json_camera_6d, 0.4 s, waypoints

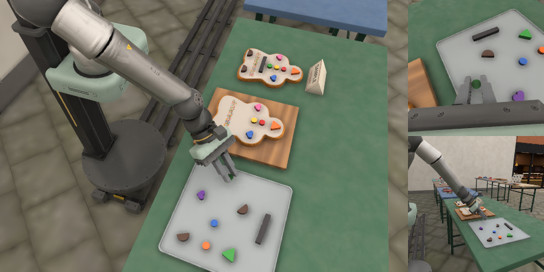R 69 103 824, 49 82 31, -71 58 -40, 17. Camera 783, 1 -57 -82
{"arm": {"position": [0.069, 0.103, 0.824], "rotation": [0.509, 0.024, -0.860, -0.711, 0.575, -0.405], "gripper": 0.017}}

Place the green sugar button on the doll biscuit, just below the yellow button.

{"arm": {"position": [0.089, 0.024, 0.830], "rotation": [0.556, -0.019, -0.831, -0.639, 0.630, -0.442], "gripper": 0.012}}
